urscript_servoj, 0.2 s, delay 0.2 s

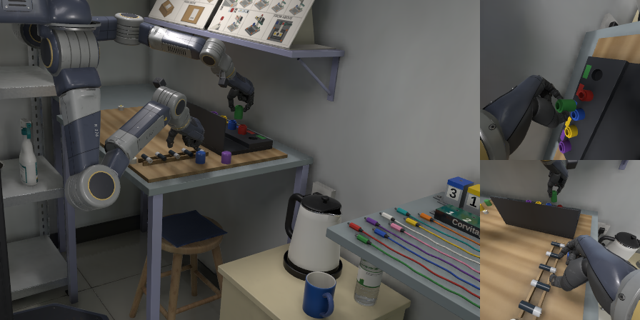R joints 81 28 -94 121 42 -67 35, 415 -75 913, -5 57 -82, 100 10 0, 27, tips 15 18 124, 15 76 126, 7 43 74, -10 40 66, -21 39 59. L joints 8 89 -98 54 54 -61 31, 701 72 963, 15 40 -90, -94 35 0, 14, tips 15 -26 124, 16 -66 125, 7 -45 62, -10 -42 56, -22 -42 51. Torso joints 578. Base. Camera -171 -1325 1368, 51 79 -34, 85 -51 8
servoj([1.4063, 0.4805, -1.6470, 2.1059, 0.7410, -1.1676, 0.6090]) # right
rq_move(183) # right
set_thumb([0.015, 0.018, 0.124]) # right
set_index([0.015, 0.076, 0.126]) # right
set_middle([0.007, 0.043, 0.074]) # right
set_ring([-0.010, 0.040, 0.066]) # right
set_little([-0.021, 0.039, 0.059]) # right
servoj([0.1381, 1.5587, -1.7163, 0.9512, 0.9369, -1.0681, 0.5340]) # left
rq_move(217) # left
set_thumb([0.015, -0.026, 0.124]) # left
set_index([0.016, -0.066, 0.125]) # left
set_middle([0.007, -0.045, 0.062]) # left
set_ring([-0.010, -0.042, 0.056]) # left
set_little([-0.022, -0.042, 0.051]) # left
set_torso([0.578])
set_base([0.000, 0.000, 0.0000])

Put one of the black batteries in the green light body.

servoj([1.3936, 0.4836, -1.6339, 2.1099, 0.7414, -1.1750, 0.6165]) # right
set_thumb([0.015, 0.017, 0.124]) # right
set_middle([0.007, 0.044, 0.074]) # right
servoj([-0.1279, 1.5093, -1.7162, 0.6812, 0.9290, -1.0539, 0.5449]) # left
rq_move(255) # left
set_thumb([0.016, -0.036, 0.122]) # left
set_index([0.017, -0.056, 0.122]) # left
set_little([-0.022, -0.041, 0.051]) # left
set_torso([0.575])
set_base([0.000, 0.000, -0.0001])
